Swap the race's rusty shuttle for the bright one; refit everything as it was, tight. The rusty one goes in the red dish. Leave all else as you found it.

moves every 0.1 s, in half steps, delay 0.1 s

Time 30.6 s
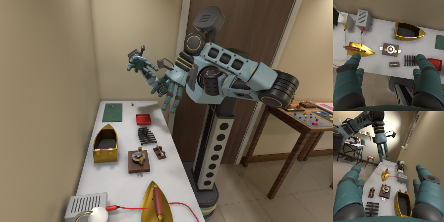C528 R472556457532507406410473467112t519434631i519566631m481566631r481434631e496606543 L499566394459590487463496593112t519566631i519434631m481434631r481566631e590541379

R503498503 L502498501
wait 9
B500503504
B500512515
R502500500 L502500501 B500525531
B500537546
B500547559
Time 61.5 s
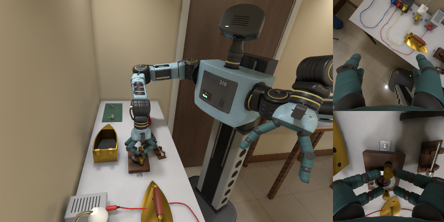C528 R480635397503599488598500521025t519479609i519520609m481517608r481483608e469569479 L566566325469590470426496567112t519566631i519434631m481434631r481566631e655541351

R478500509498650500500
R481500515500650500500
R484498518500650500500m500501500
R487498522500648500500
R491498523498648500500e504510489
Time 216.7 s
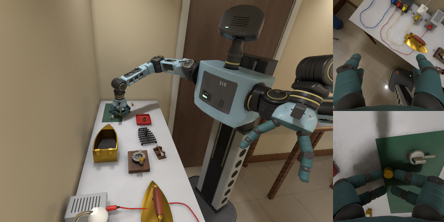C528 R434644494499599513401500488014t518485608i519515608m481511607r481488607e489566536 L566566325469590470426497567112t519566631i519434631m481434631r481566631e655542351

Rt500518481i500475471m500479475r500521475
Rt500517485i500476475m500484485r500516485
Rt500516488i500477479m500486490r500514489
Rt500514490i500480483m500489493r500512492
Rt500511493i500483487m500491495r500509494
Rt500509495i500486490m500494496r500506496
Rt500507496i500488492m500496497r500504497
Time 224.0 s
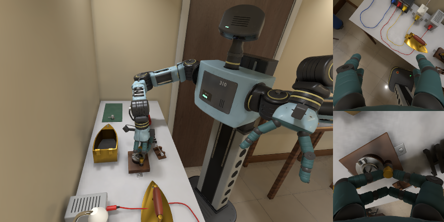C528 R484635401513599497523500597011t519486608i519513608m481506605r481494605e471579479 L567566325469590470426496567112t519566631i519434631m481434631r481566631e655541351

hold
hold
hold
R497500497500546500500t500510493i500486489m500493495r500507495
R495502489500592500500t500511492i500484487m500492493r500508493
R490502484500630500500t500512491i500483486m500490492r500510492
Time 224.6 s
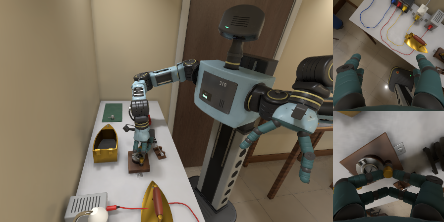C528 R484635401513599496533500595011t519486608i519513608m481505605r481494605e471579479 L566566325469590470426496567112t519566631i519434631m481434631r481566631e655542351

R484500483500646500500i500482485m500490492r500510491
R480500486500650500500
R477500491500652500500
R475500498500652500500
R474500502500652500500
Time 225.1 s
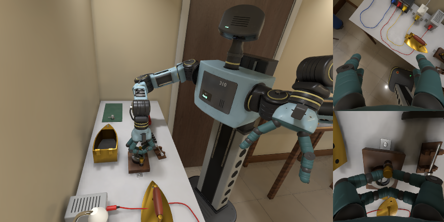C528 R480635397504599488597500525011t519486608i519513608m481505604r481494605e472583480 L566566325469590470426496567112t519566631i519434631m481434631r481566631e655542351

R475500508500652500500e506512499
R477500514500652502500
R480500519499652502500
R483500523499652502500
R487500526499652502500
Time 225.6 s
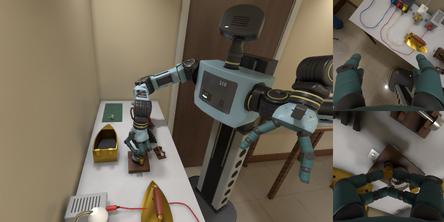C528 R475635398491599491571500430011t519486608i519513608m481505604r481494605e474585480 L566566325469590470426496567112t519566631i519434631m481434631r481566631e655541351

R492500529500652500500
R499500531500652500500
R505500530500652500500e512522491
R511500528500652502500e504506491
R515500527500652502500e490480494
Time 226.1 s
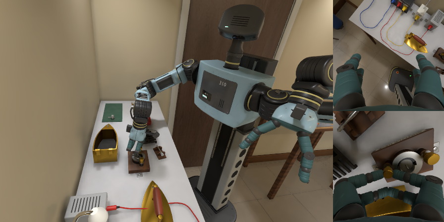C528 R473635404489599503475500403011t519486608i519513608m481505604r481494605e476591478 L566566325469590470426496567112t519566631i519434631m481434631r481566631e655541351

R520500524500652502500e486474495
R523500519502652501500e487474497
R526500514502650500500e489476496
R529500510502650500500e495488497
R530500503500650500500e496490499
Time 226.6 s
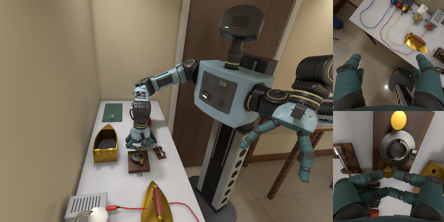C528 R477635408497599512404500472011t519486608i519513608m481505604r481494605e475587477 L566566325469590470426496567112t519566631i519434631m481434631r481566631e655542351

R529500499500652500500e500500500
R527500494500652500500e504510501
R526500488502652500500t500509494i500486489m500493494r500507494e511522502
R521500483502650500500t500503498i500495497m500498498r500503498e513526501
R516500482502634500500t500499500i500501500m500501500r500499500
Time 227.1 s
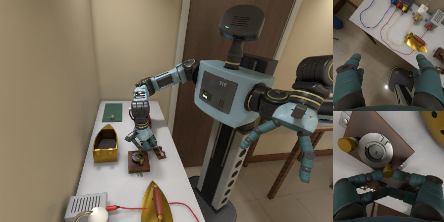C528 R483635407509599509427500569011t519486608i519513608m481505604r481494605e475587478 L566566325469590470426496567112t519566631i519434631m481434631r481566631e655542351

R506500492500556500500t500497500i500503500m500503500r500497500
R497498505500466500500t500495500i500504500m500504500r500495500
R487498515500394500500t500494500i500505500m500510502r500490502
R482496519500360500500t500497501i500505501m500510504r500491503
R479498515500348500500t500500501i500502501m500509504r500492503
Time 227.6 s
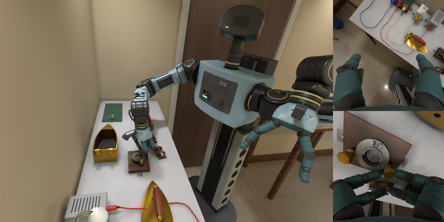C528 R483635406510599509432500574023t519480608i519519608m481512606r481487606e476589477 L566566325469590470426496567112t519566631i519434631m481434631r481566631e655542351

R476498512500346500500m500505502e485466497
R475498506500344500500m500503501e485464497
R476498502500344500500e487468499
R477498497500346500500e488470503
R477498491500346500500e490472502
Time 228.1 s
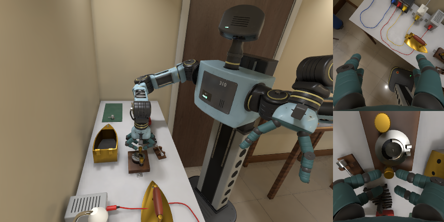C528 R478635407497599513403500477023t519480609i519520609m481519609r481481609e473583477 L566566325469590470426496567112t519566631i519434631m481434631r481566631e655542351

R481500488500346500500e490472502
R484500483500344498500
R489500480500344500500
R495498477500344500500
R501498477498346500500
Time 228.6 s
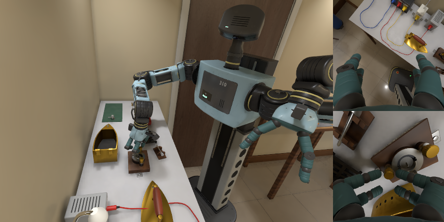C528 R474635404488599504474500403023t519481609i519520609m481519609r481481609e471577478 L566566325469590470426496567112t519566631i519434631m481434631r481566631e655541351

R505498478500346500500e494480508
R510498479498346500500e494480508
R514498482498346500500e494480508
R519500485500346498500
R522500489500344500500
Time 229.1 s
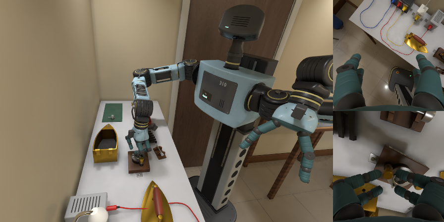C528 R476635399491599491572500430023t519481609i519520609m481519609r481481609e470574479 L566566325469590470426496567112t519566631i519434631m481434631r481566631e655542351

R523498495500344500500
R525498500498344500500
R526498506498346499500
R525500511498346499500e499492496
R522500515498346500500e499488494
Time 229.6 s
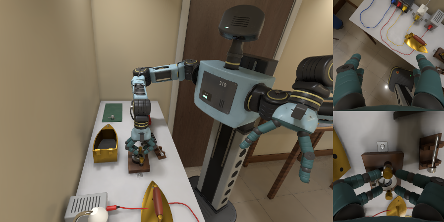C528 R481635398504599488596500529023t519481609i519520609m481519609r481481609e469572480 L566566325469590470426496567112t519566631i519434631m481434631r481566631e655542351

R519498518498344500500t500505500i500495500m500495500r500504500
R515498521500344500500
R512498524500352500500t500505500i500495500m500495500r500504500
R506500519500392500500t500499500i500495500m500495501r500504501
Ri500500499r500504501
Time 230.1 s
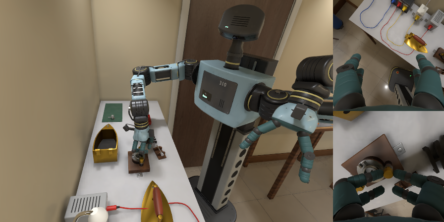C528 R484635401513599497522500597015t519485610i519516609m481514609r481485609e469571479 L566566325469590470426496567112t519566631i519434631m481434631r481566631e655541351

Rt500505497i500494496m500495497r500505497
Rt500514490i500482485m500485486r500516486
R500498502500498500500t500519483i500475474m500478475r500521476
Rt500515487i500479479m500485485r500514486
Rt500512491i500482485m500492494r500507495
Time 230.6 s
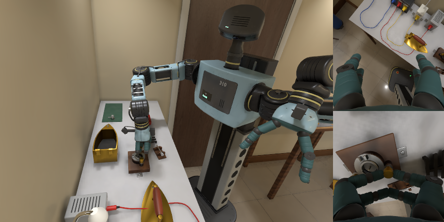C528 R484635402513599500505500600010t519487607i519513608m481504602r481495602e469571478 L566566325469590470426496567112t519566631i519434631m481434631r481566631e655541351

R498496499500526500500i500482484r500508495
R496496491500572500500t500510493i500484487m500494496r500506497e499498504
R492498485500614500500t500511492i500483486m500492494r500507495e498500511
R488498482500642500500t500512491i500482484m500491493r500509493e498500511
R484498483500652500500t500513490i500480482m500490491r500510491
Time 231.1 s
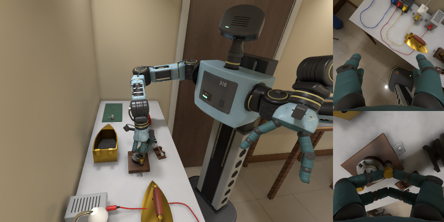C528 R484635400512599495542499591011t519486608i519513608m481505604r481494604e469571478 L567566325469590470426496567112t519566631i519434631m481434631r481566631e655541351

R480498486500656500500i500481483r500510492
R478498493500656500500r500509492
R475498498500656500500t500512491i500482484m500491492r500509493
R474498504500656502500
R476498510500658502500e501504498
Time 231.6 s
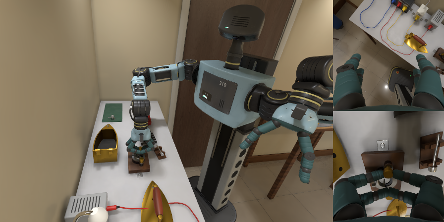C528 R479635397502599488600499509011t519486608i519513608m481505604r481494603e469572480 L566566325469590470426496567112t519566631i519434631m481434631r481566631e655542351

R479498515500658502500e501504498
R482498519500658500500e503506493
R485498524498656500500
R490498527500656500500
R497496530500656502500
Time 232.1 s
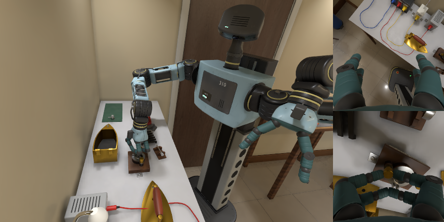C528 R474635399490599493555500416011t519486608i519513608m481505604r481494603e470574479 L566566325469590470426496567112t519566631i519434631m481434631r481566631e655541351

R501498531500656502500
R507498529500656502500m500492493r500508493e506518490
R513498528500656500500e506518490
R519498526500656500500e507518488
R521498522502656500500
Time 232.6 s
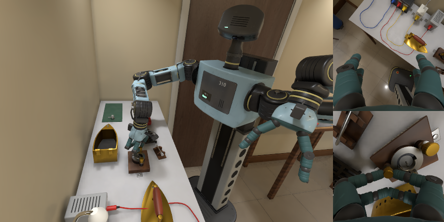C528 R474636405489599506453500412011t519486608i519513608m481505604r481494603e471577478 L566566325469590470426497567112t519566631i519434631m481434631r481566631e655542351

R526496516502656500500
R527496512502656500500
R530498505500656502500
R529498501500656502500e510526500
R530498495500656500500
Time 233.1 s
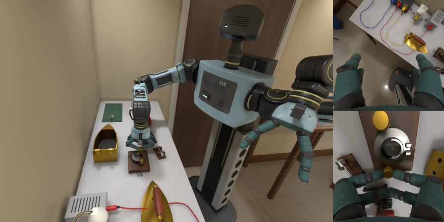C528 R479635408500599513400500498011t519486608i519513608m481505604r481494603e473583477 L566566325469590470426497567112t519566631i519434631m481434631r481566631e655541351

R526498490500656500500
R523498484500656500500t500506496i500490493m500496497r500504497
R518496481502656500500t500499500i500500501m500499500r500499500
Rt500498500i500502500m500502500r500498500
R502498500500514498500t500496500i500504500m500504500r500496500e500498498
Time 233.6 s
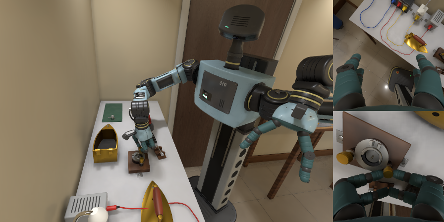C528 R484635405511599507450500587014t519485609i519515609m481505604r481493604e476589478 L566566325469590470426496567112t519566631i519434631m481434631r481566631e655541351

R493500512500426500500t500495500i500505499m500510501r500492501
R488500517498372500500t500495500i500505499m500510503r500491503
R484500518500352500500t500499501i500502500m500509504r500492504
R479498515500348500500t500501500m500506503
R476498510500346500500t500501500r500497502e486468495
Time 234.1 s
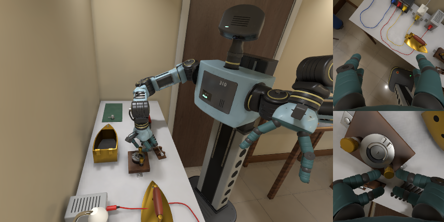C528 R482635407506599511413500549024t519480609i519520609m481517607r481483607e475587477 L566566325469590470426496567112t519566631i519434631m481434631r481566631e655541351

R474498504500346500500m500502501e485464497
R475500500500344500500
R478498493500346500500r500499501
R479498489500346500500
R482498484500346500500
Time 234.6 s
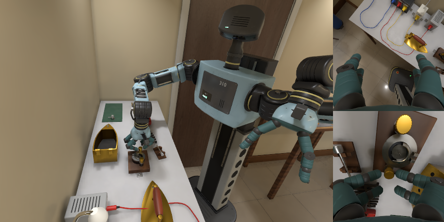C528 R476635407493599511415500447023t519480609i519520609m481519609r481481609e472581477 L566566325469590470426496567112t519566631i519434631m481434631r481566631e655542351

R488500482500344500500
R491498479500344500500e492474508
R497500478500344500500e492474508
R503498477500346500500
R507498478500346500500
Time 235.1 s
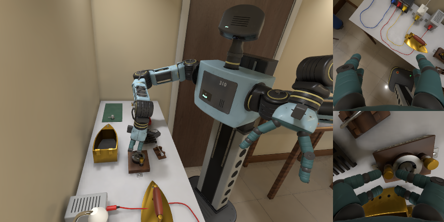C528 R474635402487599500505500400023t519480609i519520609m481519609r481481609e471576478 L566566325469590470426496567112t519566631i519434631m481434631r481566631e655541351

R512498481498346499500
R517498484498346499500
R522500487498344500500
R523498493498344500500e497486503
R524498496498344500500e497486503
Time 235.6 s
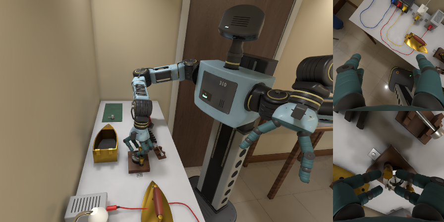C528 R477635398495599488590500457023t519480609i519520609m481519609r481481609e470574480 L566566325469590470426496567112t519566631i519434631m481434631r481566631e655541351

R525498502500346500500e498488499
R524500507500346500500e499490494
R524500513498346500500
R521500518498344500500
R518498523498344500500t500505500i500495500m500495500r500505500
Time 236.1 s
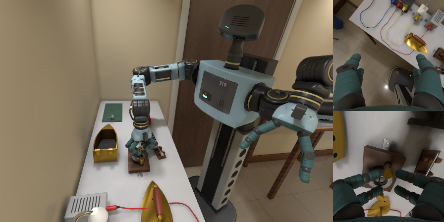C528 R482635398508599490582500558023t519480609i519520609m481519609r481481609e469571480 L566566325469590470426496567112t519566631i519434631m481434631r481566631e655541351

R514498523500344500500
R509498521500370500500t500505500i500495500r500505500
R506500515500416498500t500499500i500495500m500495500r500505500
Rt500504498i500494497m500495497r500505497
Rt500512490i500483485m500484486r500516486
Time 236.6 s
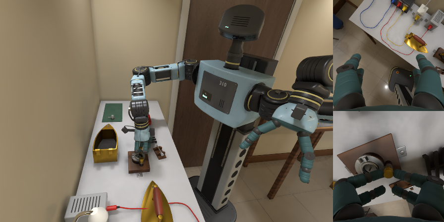C528 R484635402513599499508500600015t519484609i519515609m481513609r481487609e469571478 L566566325469590470426496567112t519566631i519434631m481434631r481566631e655541351

Rt500519482i500476473m500478475r500522474
R500498502t500516486i500479478m500484485r500516484
R498496500500508502500t500512491i500482484m500492495r500509494e499492496
R497496495500548502500i500483485r500508495e499492502
R495496487500594502500t500510493i500485488m500494497r500506496
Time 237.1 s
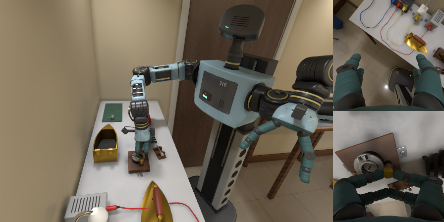C528 R484636402514599500507499600011t519486607i519513608m481505602r481495603e469571478 L566566325469590470426496567112t519566631i519434631m481434631r481566631e655541351

R490496482500630500500t500511491i500483485m500492494r500508493
R486496483500648500500t500513490i500482483m500490492r500510491
R482496486498654500500t500514489i500480481m500489490r500511490e499504513
R479496489500656500500m500489490r500512489e499502506
R476496495500658500500e499502506
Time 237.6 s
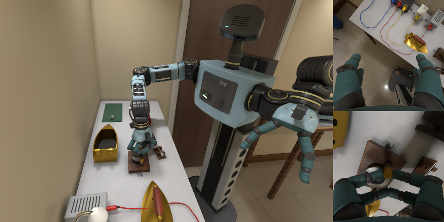C528 R482636398508599490581499558011t519486607i519513608m481505603r481495603e469571479 L566566325469590470426496567112t519566631i519434631m481434631r481566631e655541351

R473496500500658500500m500490491r500511490e500504502
R475496506500658502500e500504502
R476496512500658502500t500513490i500481482r500510491
R479496517500658502500
R483496523500656500500
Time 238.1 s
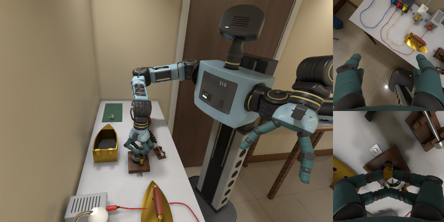C528 R477636397495599489590500456011t519486607i519513608m481505603r481495603e469572479 L566566325469590470426496567112t519566631i519434631m481434631r481566631e655542351

R487496526500656500500
R492496529500656502500
R499496531500658502500e504514493
R503496532500658502500e506514488
R509496531500656502500e506516490
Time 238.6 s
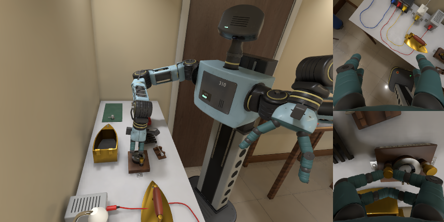C528 R473636402488599500505500400011t519486607i519513608m481505603r481495603e470576478 L566566325469590470426496567112t519566631i519434631m481434631r481566631e655542351

R515496527500656500500e507520494
R520496524500656500500e508524492
R525496519500656500500e509524494
R528496514500656500500
R529496510502656500500
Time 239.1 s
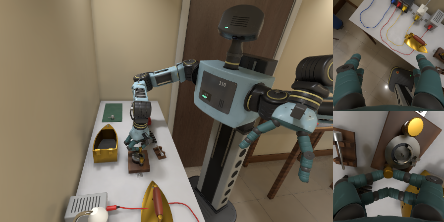C528 R476636407494599511415501448011t519486607i519513608m481505603r481495603e472579477 L566566325469590470426497567112t519566631i519434631m481434631r481566631e655542351

R530496503502656500500m500491492
R530496497502656500500
R529496491500656502500e512526499
R525496486500656502500t500510493i500485487m500493494r500508493e511524502
R521496483500656500500t500503498i500494496m500497498r500503498e511524504
